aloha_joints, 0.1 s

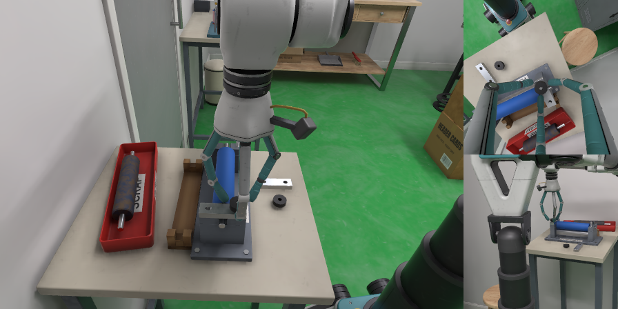R joints 74 32 -85 116 76 -92 59, 497 -39 111, 0 1 -100, 92 40 1, 37, tips 0 -25 199, 22 13 199, -21 12 200. Torso joints 451. Camera 569 295 468, -14 -79 -60, -99 14 3
[1.293, 0.557, -1.492, 2.020, 1.318, -1.606, 1.033, 0.21, 0.000, -0.025, 0.199, 0.022, 0.013, 0.199, -0.021, 0.012, 0.200, 0.451]

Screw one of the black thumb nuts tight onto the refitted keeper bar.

[1.342, 0.559, -1.549, 2.022, 1.339, -1.563, 0.401, 0.21, 0.000, -0.026, 0.199, 0.021, 0.012, 0.199, -0.022, 0.013, 0.200, 0.451]
